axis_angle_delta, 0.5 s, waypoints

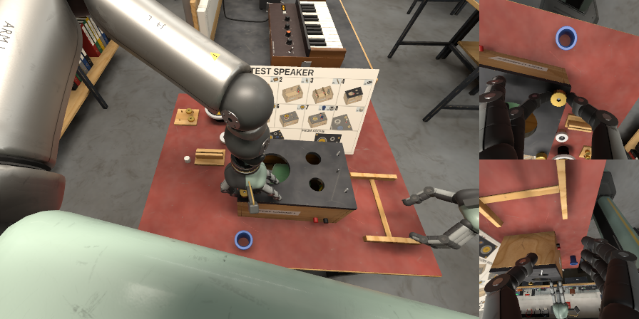R 363 -370 964, -6 57 -82, -99 -11 -1, 70, tips 0 -45 145, 23 44 147, 0 43 147, -23 43 147. L 336 53 963, -1 0 -100, -32 95 0, 20, tips 0 20 144, 23 -87 141, 0 -19 146, -23 -89 140. Base. Camera 121 13 1473, 52 12 -85, 23 -97 0

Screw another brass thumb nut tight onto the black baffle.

right position: 0.0 0.0 0.0; rotation: -0.23 0.97 -0.06 0.1; gripper: 7.1; thumb: 0.0 0.0 0.0; index: 0.0 0.0 0.0; middle: 0.0 0.0 0.0; ring: 0.0 0.1 0.0
left position: 0.2 0.0 0.0; rotation: 0.00 0.00 -1.00 59.2; gripper: 0.6; thumb: 0.0 -2.7 -1.3; index: 0.0 0.4 0.2; middle: 0.0 3.9 -2.3; ring: 0.0 0.2 0.2
base: 0.0 0.0 0.0
